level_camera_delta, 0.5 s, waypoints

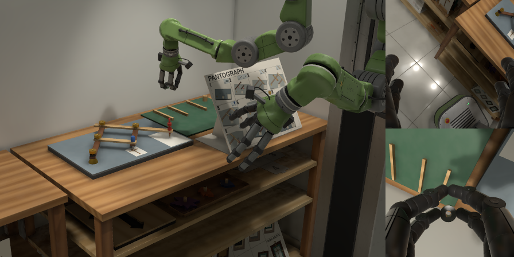R -71 631 1997, 0 94 34, -45 30 -84, 0, tips 18 -8 146, 18 5 146, -18 15 147, -18 -21 147. L 119 498 1157, -62 73 29, 8 -31 95, 126, tips 18 74 147, 18 -74 147, -18 -74 147, -18 74 147. Base. Camera 809, 1 38 93, 100 -2 0

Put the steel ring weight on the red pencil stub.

R503504443500433467500t500503499i500496498m500493498r500508498 L500500500500500500500 B500500500
